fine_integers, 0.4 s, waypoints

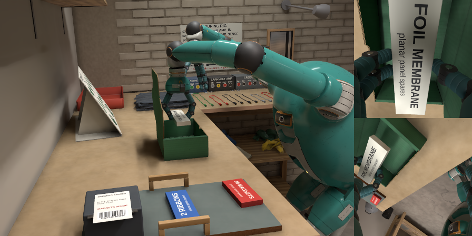R 469 -170 217, 12 43 -90, -72 -59 -38, 126, tips 0 -75 145, 12 74 147, -12 74 147. L 561 0 127, -1 0 -100, 100 0 -1, 45, tips 0 31 145, 12 -32 146, -12 -31 147. Base. Camera 749 1202 455, -14 -95 -27, -99 16 -3
46875,-16972,21720,-24548,10892,906,12610,0,-7498,14536,1152,7362,14685,-1152,7371,14673,56122,13,12701,-22151,-22217,106,4499,0,3077,14532,1151,-3150,14645,-1152,-3112,14685,0,0,0

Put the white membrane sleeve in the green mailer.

46875,-16928,21705,-24543,10889,906,12610,0,-7486,14542,1152,7331,14707,-1152,7329,14718,55959,139,7996,-22189,-22241,123,3041,0,2241,14372,1151,-2533,14560,-1152,-2360,14567,-9,-10,-1
